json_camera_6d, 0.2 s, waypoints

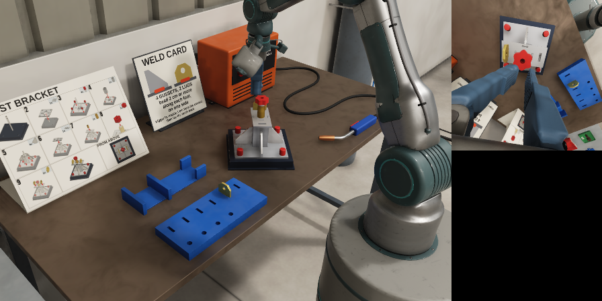R 92 -184 1344, -1 84 55, -12 54 -83, 17. Base. Camera 1640, 1 -83 -55
{"arm": {"position": [0.092, -0.184, 1.344], "rotation": [0.993, 0.077, -0.093, -0.120, 0.543, -0.831], "gripper": 0.017}, "base": [0.000, 0.000, 0.000]}

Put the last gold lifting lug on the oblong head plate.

{"arm": {"position": [0.072, -0.147, 1.306], "rotation": [0.968, 0.147, -0.201, -0.249, 0.528, -0.812], "gripper": 0.017}, "base": [0.000, 0.000, 0.000]}
